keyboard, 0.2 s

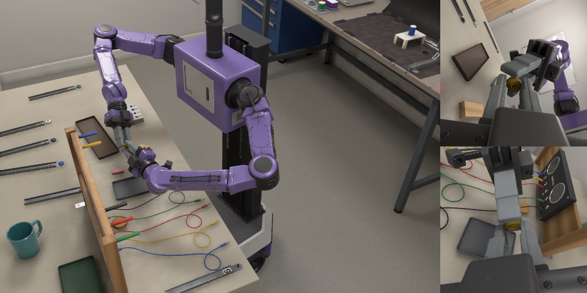R -340 995 1216, 24 50 -83, -65 -55 -52, 21. L -323 993 1198, -61 -2 79, 45 -84 32, 21. Base. Camera 1169, 0 64 77, 100 0 0

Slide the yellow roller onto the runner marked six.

R> r1 w1 z15 L> x8
